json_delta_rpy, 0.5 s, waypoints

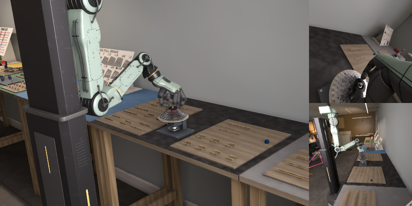R 461 -78 115, 0 0 -100, 41 -91 0, 18, tips 22 30 129, 23 81 131, 8 54 76, -13 51 68. Base. Camera -893 -1220 691, 70 65 -29, 66 -75 -8

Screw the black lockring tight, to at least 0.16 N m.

{"arm": {"position": {"x": 1.0, "y": -0.8, "z": -1.0}, "rotation": {"roll": 0.3, "pitch": 0.4, "yaw": -24.6}, "grip": 0.02, "thumb": {"thumb_x": 1.5, "thumb_y": 9.1, "thumb_z": -2.6}, "index": {"index_x": 1.2, "index_y": -9.3, "index_z": -3.7}, "middle": {"middle_x": 0.0, "middle_y": 0.0, "middle_z": -0.1}, "ring": {"ring_x": 0.0, "ring_y": 0.0, "ring_z": -0.1}}, "base": {"forward": 0.0, "left": 0.0, "turn_left": -0.1}}
